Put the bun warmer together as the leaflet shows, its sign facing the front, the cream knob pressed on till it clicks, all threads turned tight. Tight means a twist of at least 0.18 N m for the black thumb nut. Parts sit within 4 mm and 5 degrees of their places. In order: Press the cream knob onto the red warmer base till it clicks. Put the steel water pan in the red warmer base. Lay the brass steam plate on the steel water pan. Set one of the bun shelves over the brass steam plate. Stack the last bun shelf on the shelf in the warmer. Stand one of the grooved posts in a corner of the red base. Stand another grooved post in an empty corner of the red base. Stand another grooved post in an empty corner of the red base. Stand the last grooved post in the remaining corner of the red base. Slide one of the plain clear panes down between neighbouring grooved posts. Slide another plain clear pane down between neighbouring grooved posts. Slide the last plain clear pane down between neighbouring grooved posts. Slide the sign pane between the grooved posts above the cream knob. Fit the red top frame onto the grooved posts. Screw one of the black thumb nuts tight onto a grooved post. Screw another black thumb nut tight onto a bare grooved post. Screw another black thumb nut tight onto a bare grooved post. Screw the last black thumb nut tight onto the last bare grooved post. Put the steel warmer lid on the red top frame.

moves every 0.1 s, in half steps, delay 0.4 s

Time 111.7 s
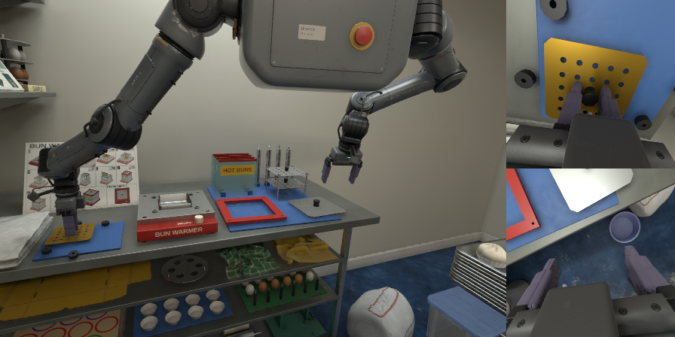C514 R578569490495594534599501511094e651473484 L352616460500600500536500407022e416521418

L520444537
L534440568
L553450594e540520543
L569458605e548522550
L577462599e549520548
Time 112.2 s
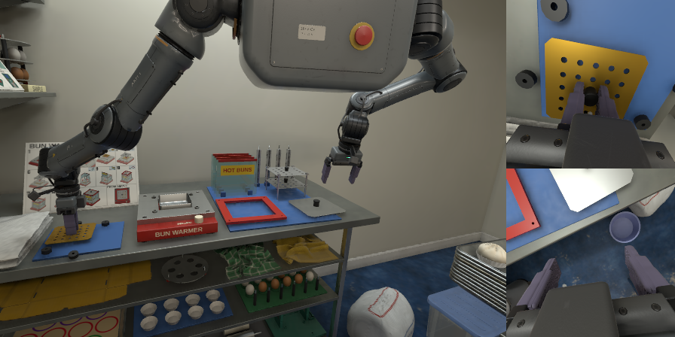C514 R578570490495594534599501511094e650473484 L352614461500600500537500407021e416522418

L583464587e555522543
L593466580
L604470571
L609474559500502500500
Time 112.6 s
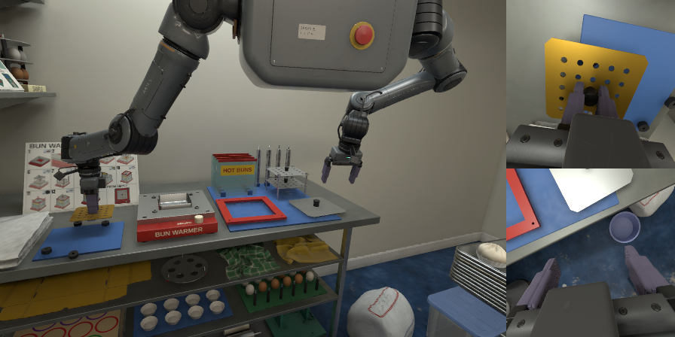C514 R578569490496594534599501511094e650473484 L364603479500600500536500407021e425526425

L616482545
L623488535
L624490524
L619492513
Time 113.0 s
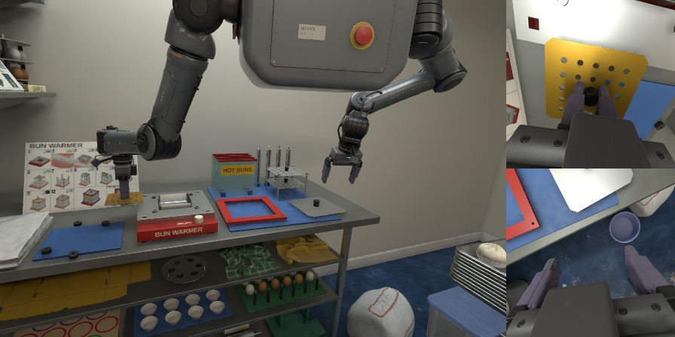C514 R578569490496594534599501511094e650473484 L384596497499600500537500407021e438531434

L589504507
L554514503
L522510501
hold
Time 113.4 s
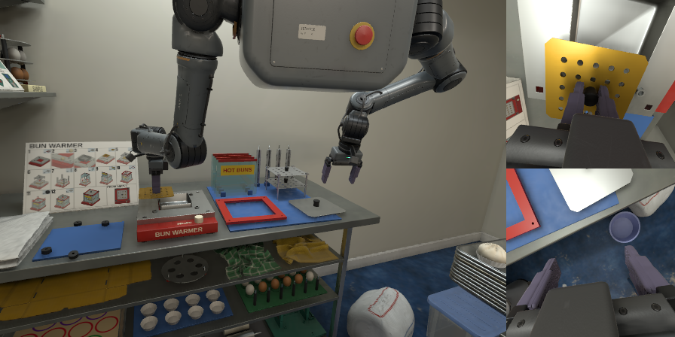C514 R578569490496594534599501511094e650473484 L411592505499600500536500407021e456536434

hold
hold
hold
hold
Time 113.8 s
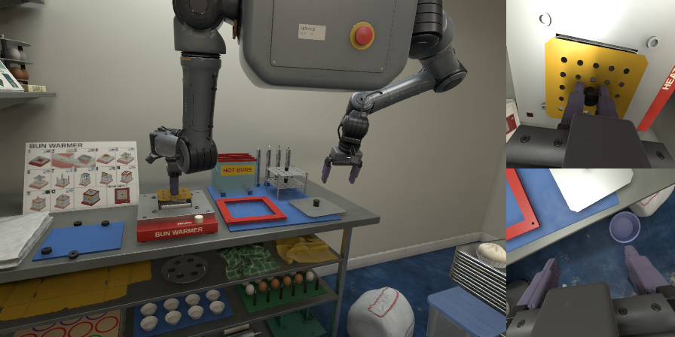C514 R578569490495594534599501511094e650473484 L425594506499600500536500407021e462537430

L499498503
hold
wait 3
L498504501
L500508500
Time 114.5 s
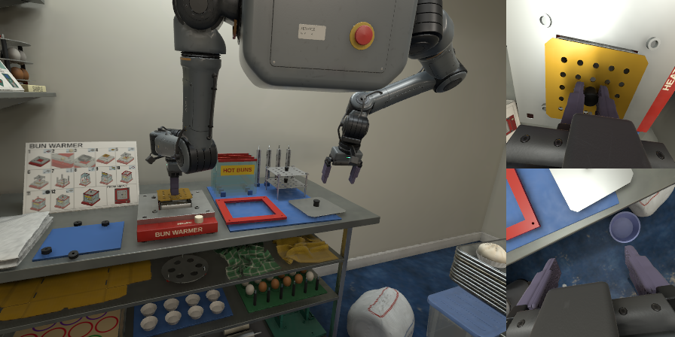C514 R578569490495594534599501511094e651473484 L425594506499600500536500407021e462537431

L499510498
L499510498
L498508501
L500508500
L500510500
L500510500
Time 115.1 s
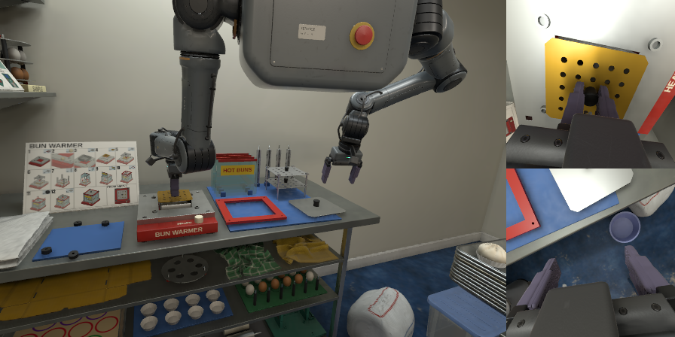C514 R578569490495594534599501511094e651473484 L425596506499600500536500407021e460537430

L498506501
hold
L500498500
hold
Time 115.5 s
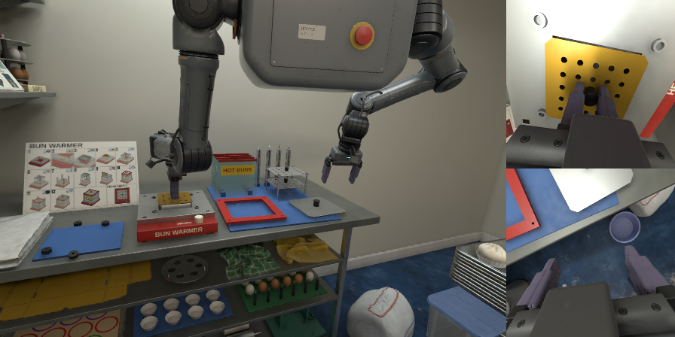C514 R578569490495594534599501511094e651473484 L425599506499600500536500407021e459537429

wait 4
R504500498500500500460 L501498502500500500521
R530502488497500499460 L501500502
R564504477496500500460
R593504468491502500500
R610504466489502501460
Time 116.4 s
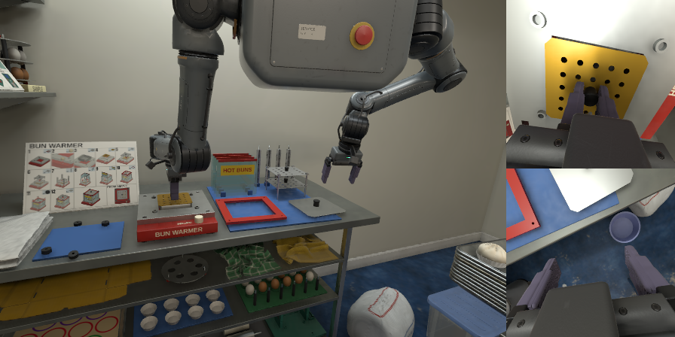C514 R578569490495594534599501511094e651473484 L425599506499600500536500407021e458537429

R619506471488500499469
R621506476488500499500 L499500498
R622506487488502499500
R621506494488502499500 L501496502
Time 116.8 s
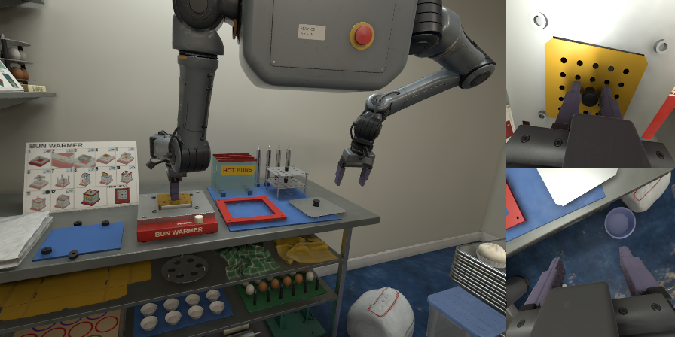C514 R591570486496595530599500510073e664469467 L425599507499600500536500407037e458537429

R621506503488502499500e504480428 L509470505502498499500
R621506514488502499500e505490449 L524444509505494497500
R621504523488502499500e500496476 L560444520515476495500
R618504531488500499500e501498502 L595454528525460493500
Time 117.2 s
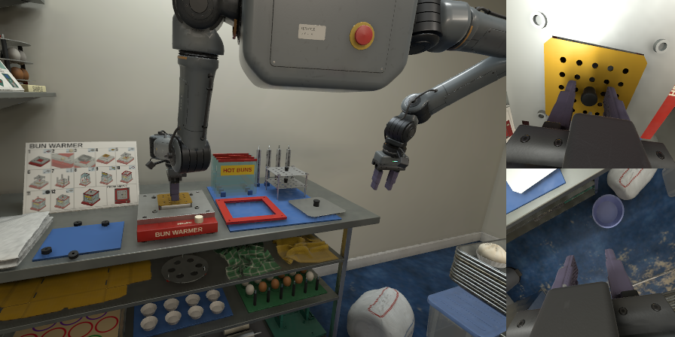C514 R617572481497598522600501509042e675459436 L425599506499600500536500407042e458537429

R613506540488502499500e498504525 L611462515528456494500
R610506546488502497500 L610464499527460496500
R602504554490502498500 L604466478525464497500
R596506554490502498500 L600466458523468498500
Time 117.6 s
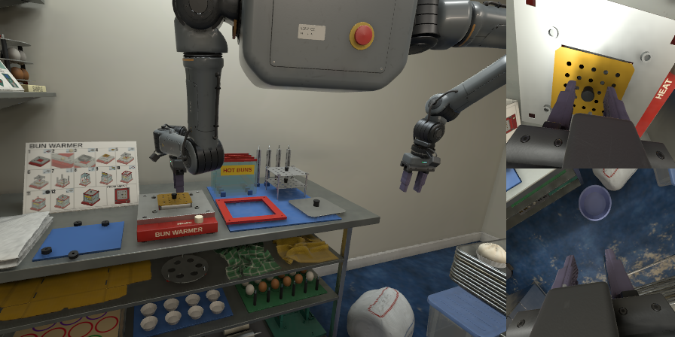C514 R644573483498599513600501508042e676456425 L431590509501600506544505410042e468538430

R573504543492500497500 L585466432517478499500
R547504531495500498500 L564468410508488498500
R525502515 L531468395
L502470395
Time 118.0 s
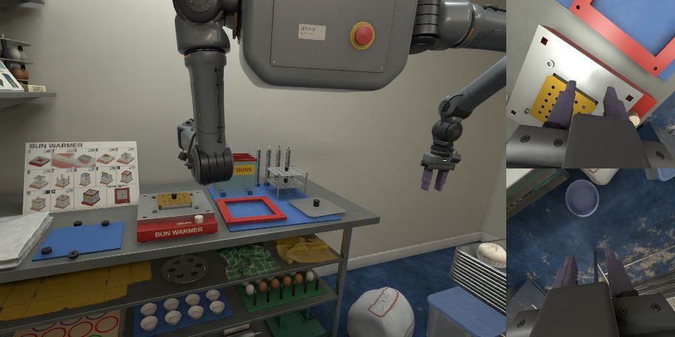C514 R669574493498600504600501507042e675457433 L455581509499596526569520430042e473539410

L487478416500500500500
L485486445
L491492476
L498498492
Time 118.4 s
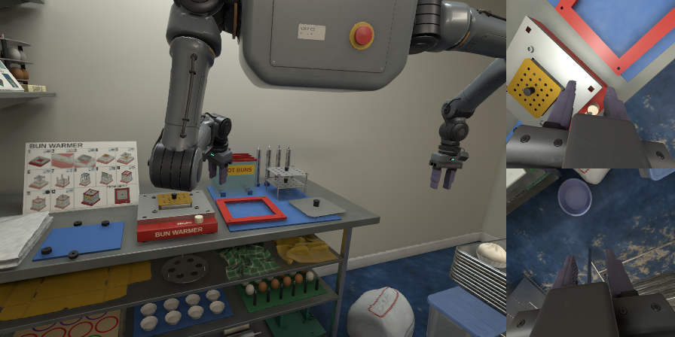C514 R680575501499600500600501507042e674459442 L469573491496594534577525441042e461535386

hold
hold
hold
hold
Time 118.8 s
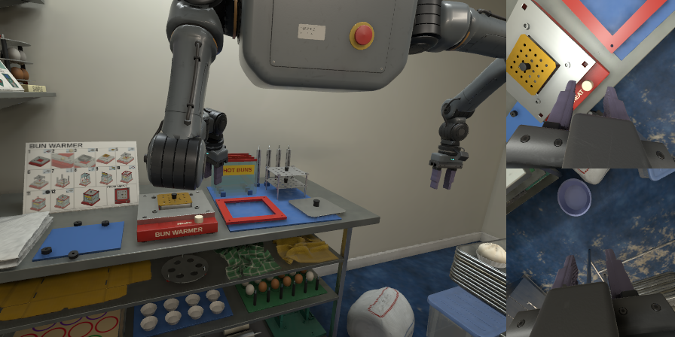C514 R680575500499600500600501507042e674459442 L466570478496594534577525441042e466529372

hold
L502500499
hold
hold
hold
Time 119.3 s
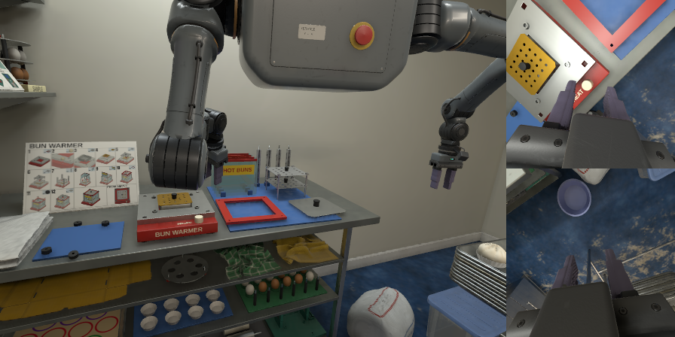C514 R680575500499600500600501507042e674459442 L466570478496594534577525441042e466529372

B500499505
B500498513
B499497523
B499496532
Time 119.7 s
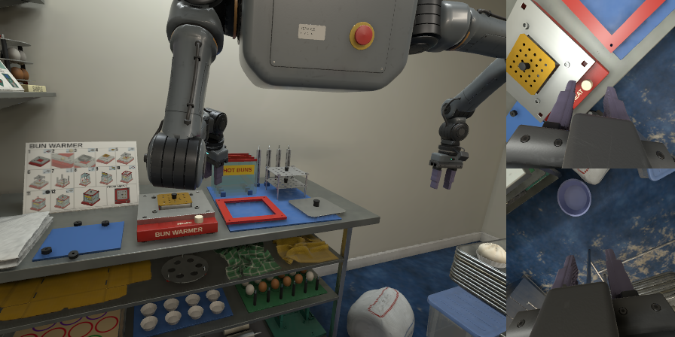C514 R680575500499600500600501507042e674459442 L467570477496594534577525441042e466529372

B498495540
B498493547
B498492555
B499492562
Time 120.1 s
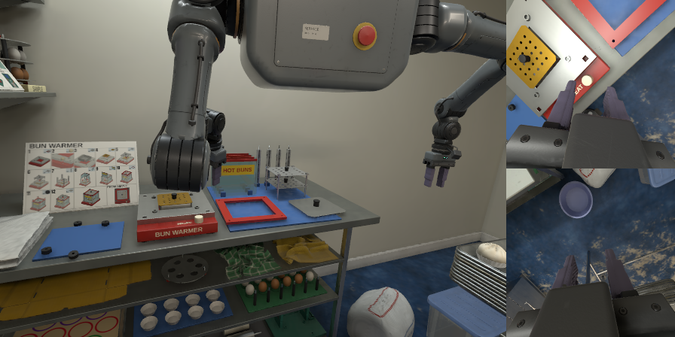C514 R677575508499600500599501512042e673459448 L464570474494594534580525445042e468529369

B499491567
L498500501 B498490571
B497490575
B498489578
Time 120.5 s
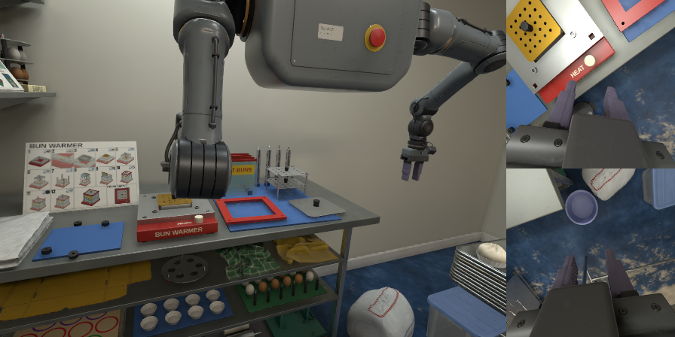C514 R663575529499600500596501527042e669459467 L458570463489594532587525458042e478529360

B498489579
B498489579
B498489578
B498489577
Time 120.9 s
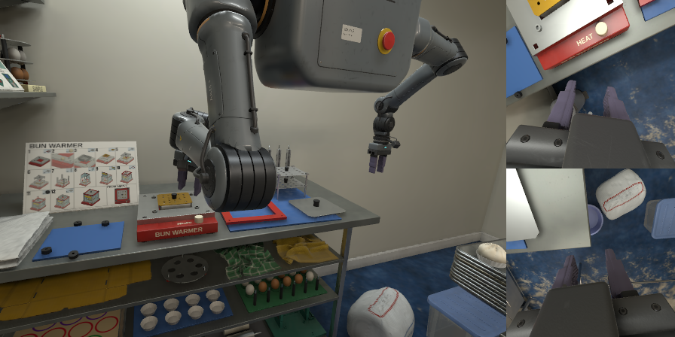C514 R637575555499600500588501548042e658459496 L453570445482594529594525478042e494529350

B498490574
B498491570
B498491565
B498492559
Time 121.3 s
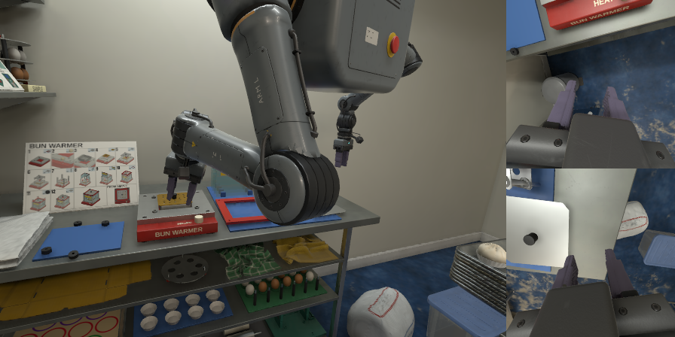C514 R604575577500600499574501568042e638459524 L451570425476594524597525502042e514529342

B498493553
B499494545
B499495537
B499496528
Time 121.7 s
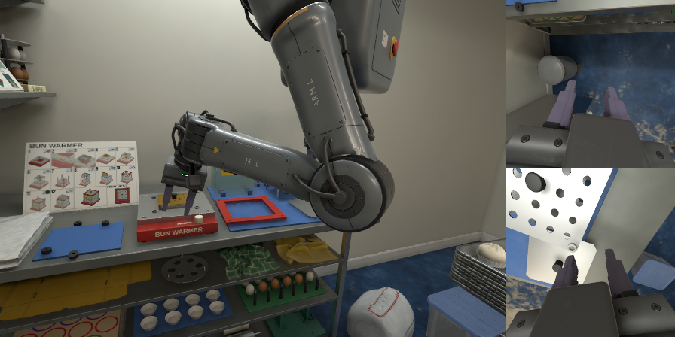C514 R571575588500600499558501582042e614459545 L454570407471594518594525522042e534529340

B499497519
B500499510
hold
hold
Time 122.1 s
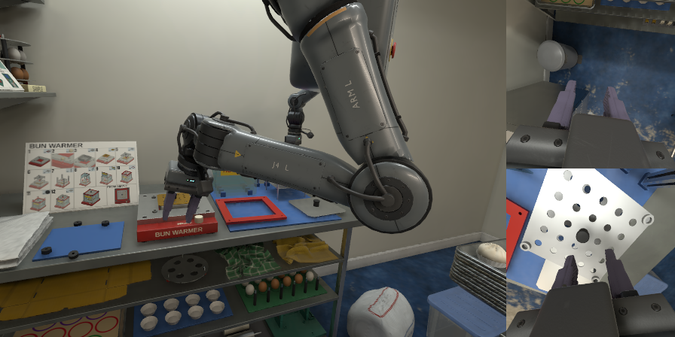C514 R549575592500600499546501589042e597459555 L457570397469594514591525534042e546529341

hold
hold
hold
R498528501
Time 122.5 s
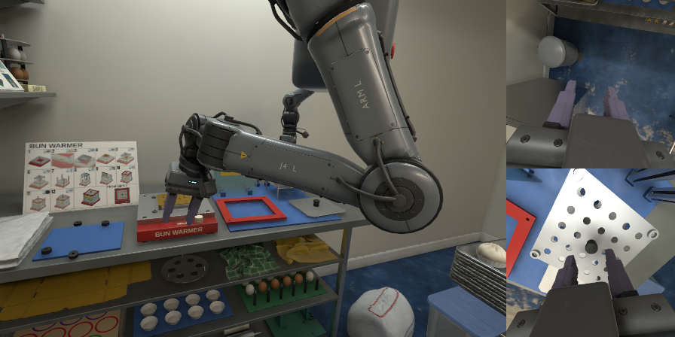C514 R545575592500600499544501590042e592459557 L458570395469594513590525537042e549529341

R499556503
R498560501
R500546500500500500460
R500526500500500500460
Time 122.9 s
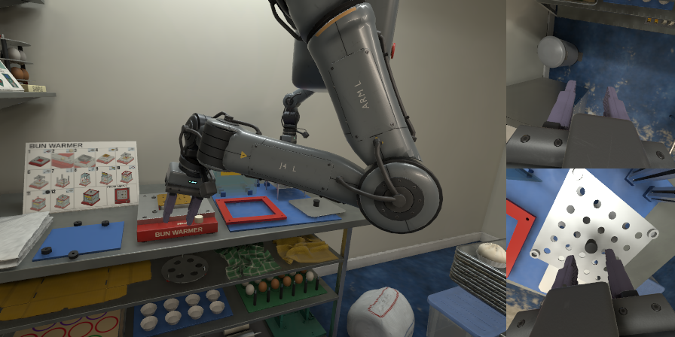C514 R545575592500600500544501590042e592459557 L458570395469594513590525537042e549529341

R500510500500500500460
hold
R500500500500500500473
hold
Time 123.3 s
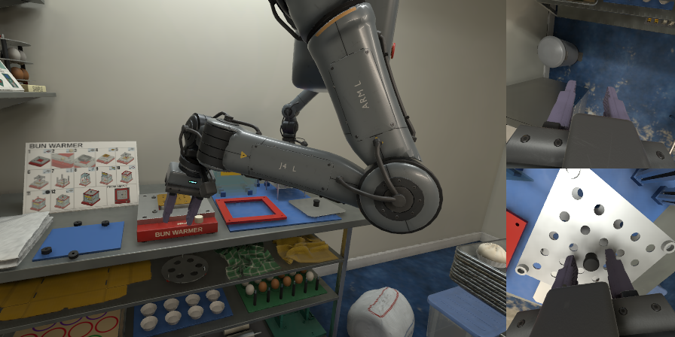C514 R545587592500600499544501590042e585463559 L458570395469594513590525537042e549529341

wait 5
R499470489
R500442471
R496452435
R484476399
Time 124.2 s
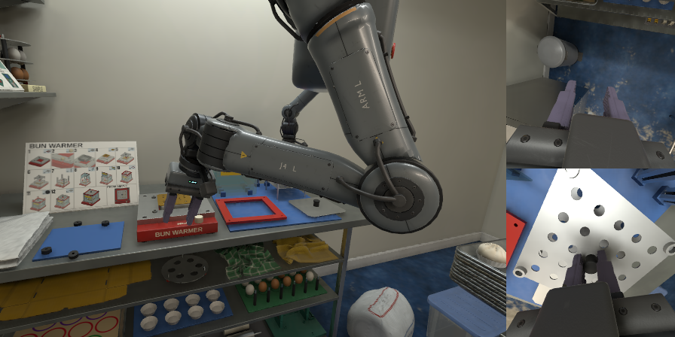C514 R545587592500600499544501590021e584464559 L458570395469594513590525537042e549529341

R455490389500498500500
R430494398
R410494412
R402494422
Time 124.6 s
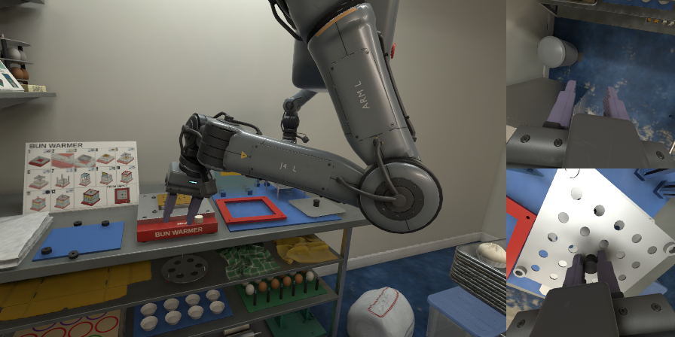C514 R545579585500600500544500590021e592460557 L458570395469594514590525537042e549529342

R395494432e409516518
R393494435498498501500e400516513
R389494442e391514507
R389496442500498500500e389518499
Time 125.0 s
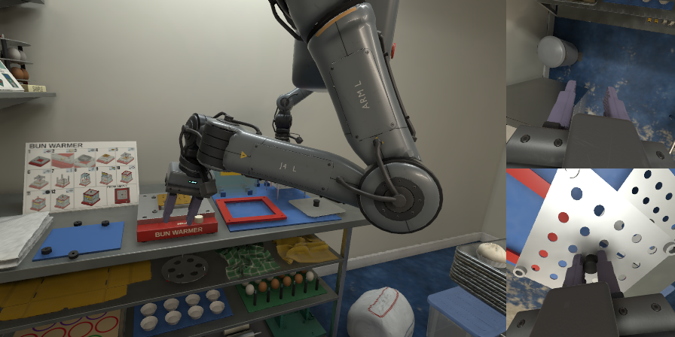C514 R531578562500600500543500590021e588461558 L458570395469594513590525537042e549529341

R386494445e388516491
R386494445
R387494447
R387494447
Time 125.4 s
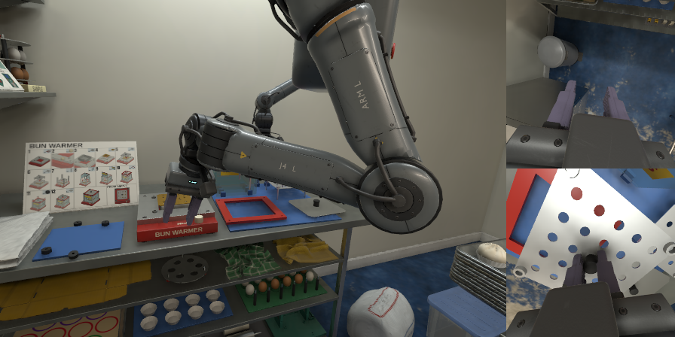C514 R507577548500600499543501590021e566465561 L458570395469594513590525537042e549529341

R387494447
R385494448500498500500
R385496448e393506437
R386496445e398504428
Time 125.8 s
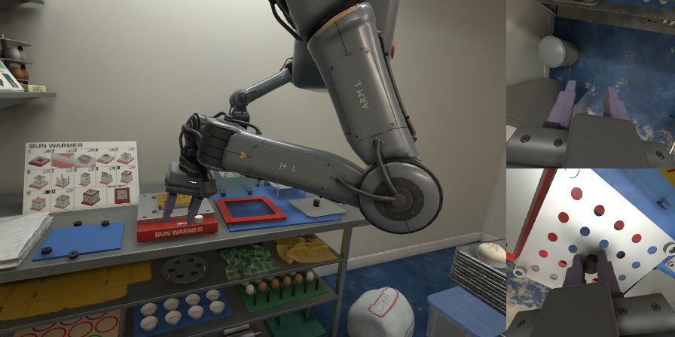C514 R482575535500600499542501591021e541469557 L458570395469594513590525537042e549529341

R389496442e405508419
R392498440e408510406
R398508442e415514394
R409520447501498502500e424522385
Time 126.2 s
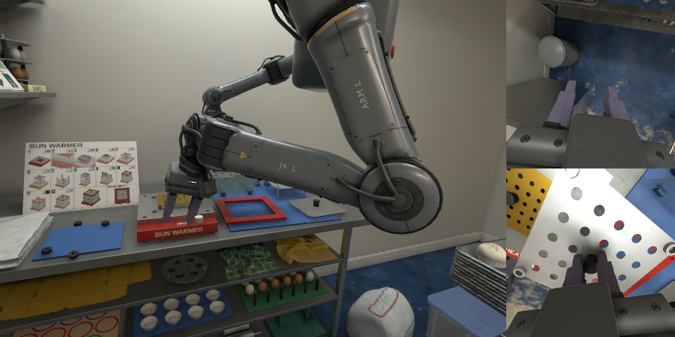C514 R457575524500600499541501591021e518471546 L458570395469594513590525537042e549529341

R445534466e451528410
R477542489
R495528503
hold
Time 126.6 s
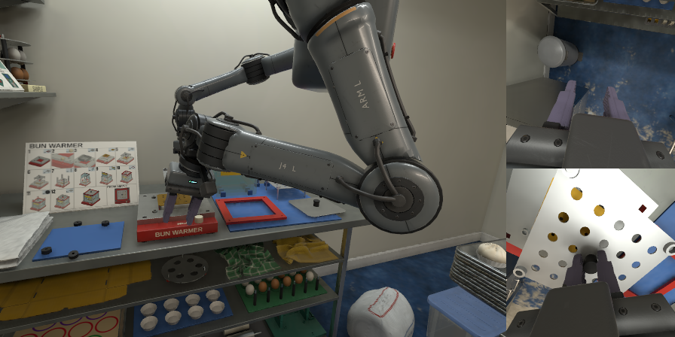C514 R433575510500600499541501591021e497474524 L458570395469594513590525537042e549529341

hold
hold
R501500502
R498504501
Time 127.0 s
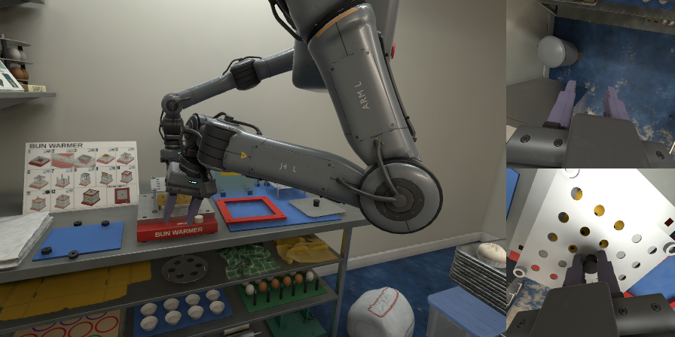C514 R425583506500600499541501591021e490479510 L458570395469594513590525537042e549529342

R498510501
R498510501
R497510504
R497510504
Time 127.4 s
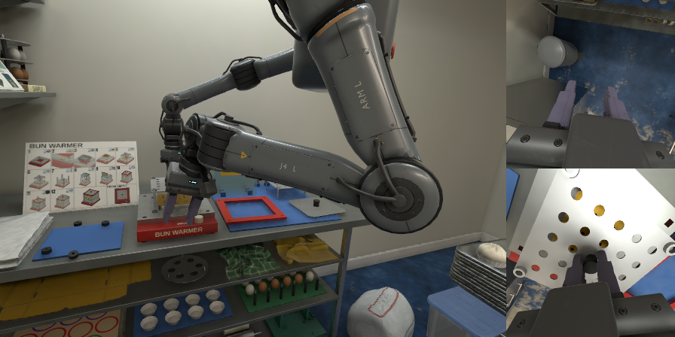C514 R425583506500600499541501591021e490479510 L458570395469594513590525537042e549529342

R500510500
R500510500
R498510501
R498510501
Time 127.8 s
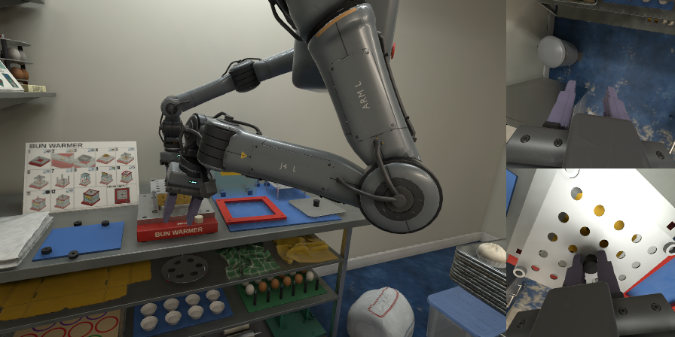C514 R424585506500600499541501591021e490481508 L458570395469594513590525537042e549529342

R500508500
hold
R500498500
hold
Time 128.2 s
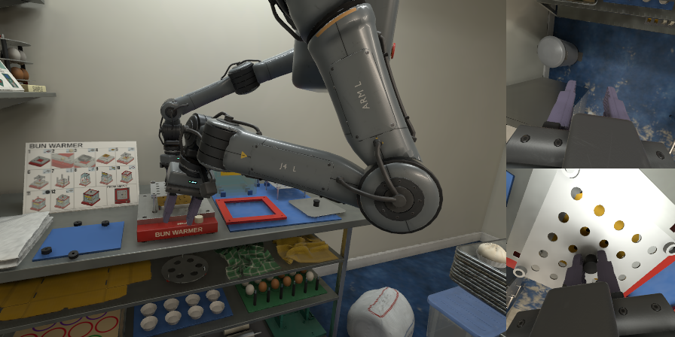C514 R424588506500600499541501591021e489483505 L458570395469594513590525537042e549529342

hold
hold
hold
hold
R500500500500500500521
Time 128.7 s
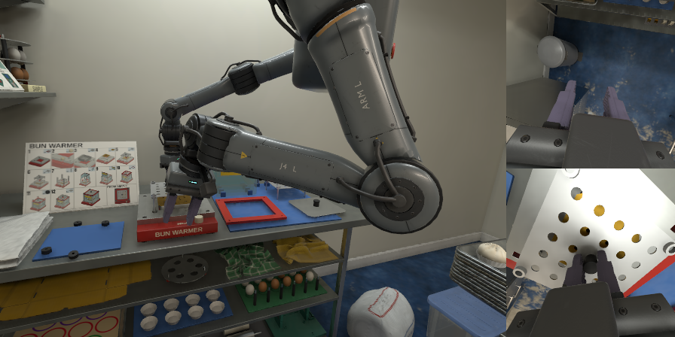C514 R424588506500600500541501591021e489483504 L458570395469594513590525537042e549529342

hold
hold
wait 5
R505486502
R515458504
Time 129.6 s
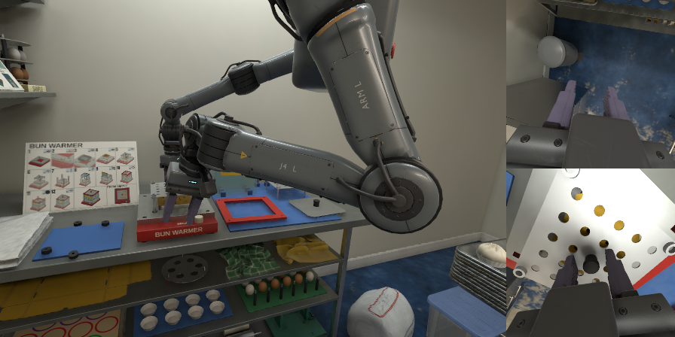C514 R424588506500600499541501591042e489483504 L458570395469594513590525537042e549529342

R543452515499500498500
R577474524e566498613
R605496531500500500500
R617502538
R620502543
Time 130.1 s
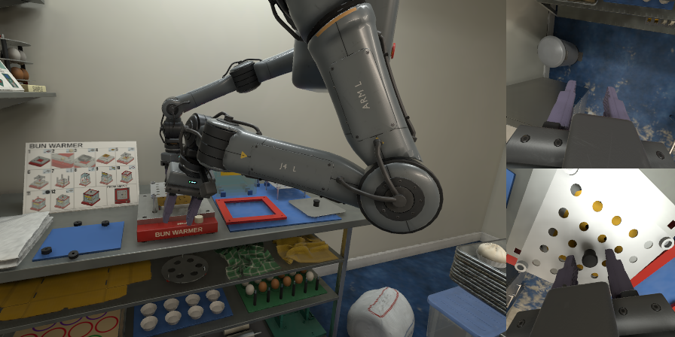C514 R426584506500600500541500591042e491480511 L458570395469594513590525537042e550529342

R621506547
R620510550
R618512553499496498500
R614510559499488498500
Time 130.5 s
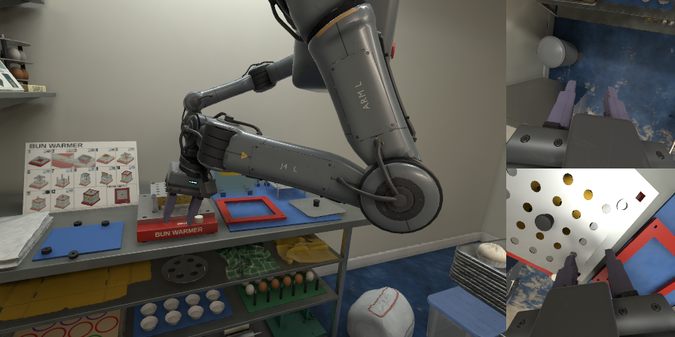C514 R446580513500600500541500591042e509480536 L458570395469594514590525537042e550529342

R610510566500470500500
R608510571500454500500
R607512574500442500500
R604512577500436500500
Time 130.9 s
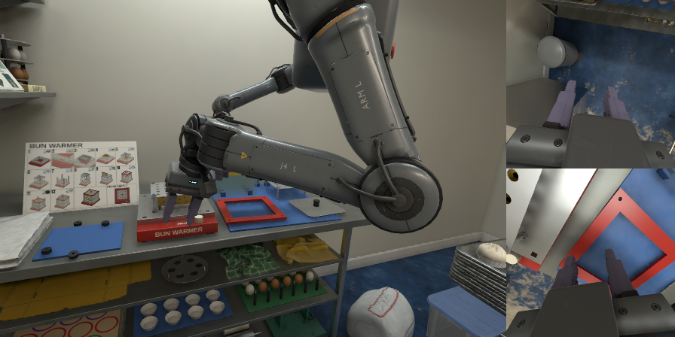C514 R473582525500600500540500592042e532479552 L458570395469594514590525537042e550529342

R600510581500436500500
R595510586500436500500
R592510589500436500500
R590510593500436500500
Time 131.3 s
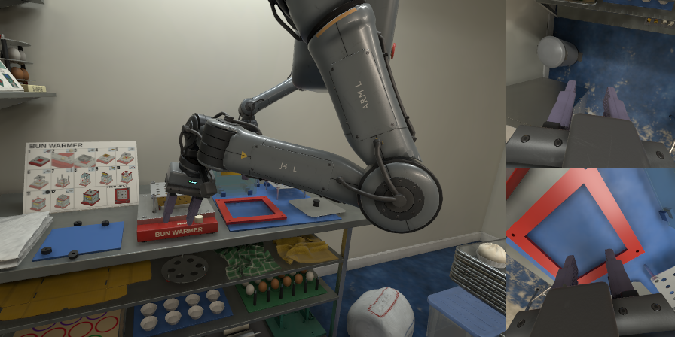C514 R497584540500600500509500600042e556474559 L458570395469594514590525537042e550529342

R585510597500436500500
R581510599500438500500
R578510600501438502500
R569510596501444502500
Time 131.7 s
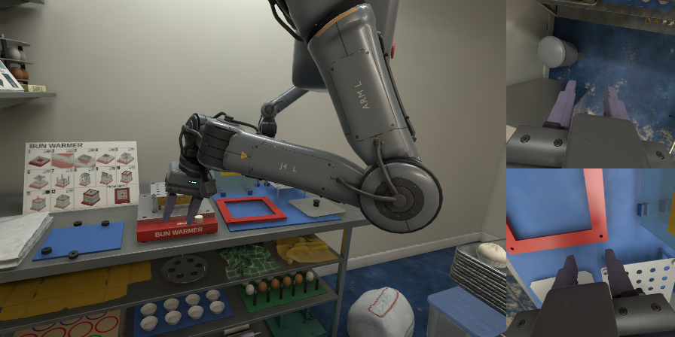C514 R519587559500600500461500592042e575468560 L458570395469594514590525537042e550529342

R552506573500456500500
R533504547500470500500e495498503
R514504520
R503500505
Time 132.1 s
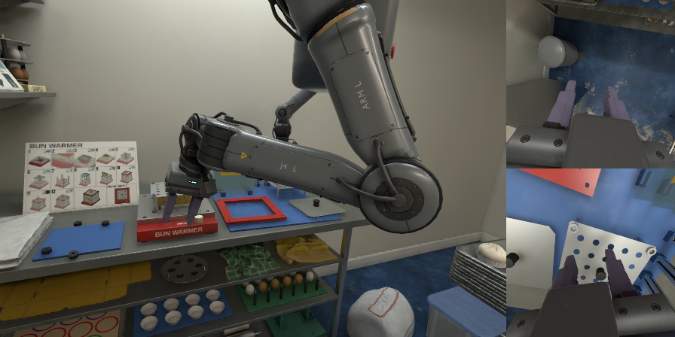C514 R537589581500600499423500564042e584465559 L458570395469594513590525537042e550529342

hold
hold
R498530496
R497556495
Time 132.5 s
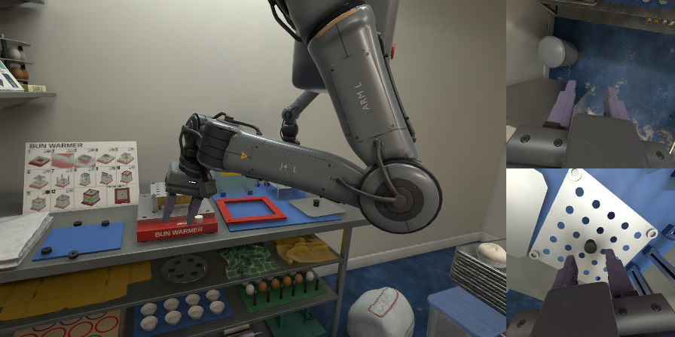C514 R545590592499600499410500545042e583465559 L458570395469594513590525537042e550530342

R497560493500498500500
R499546498500498500460
R501526502500500500460
R500510500500500500460
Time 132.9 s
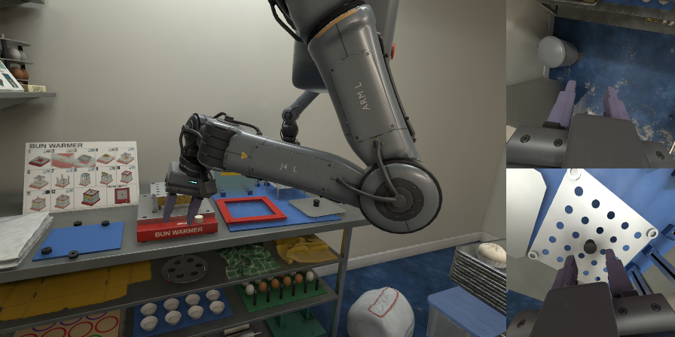C514 R545592592500600499411500545042e582466559 L458570395469594513590525537042e550530342

R500502500500500500464
hold
hold
hold
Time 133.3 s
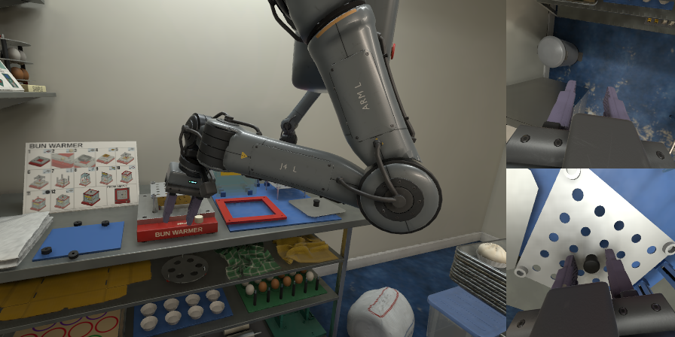C514 R545603591500600499410500544036e576472559 L458570395469594513590525537042e550530342

hold
R502466495
R504432485
R500422453
R492436413
R466454394500498500500
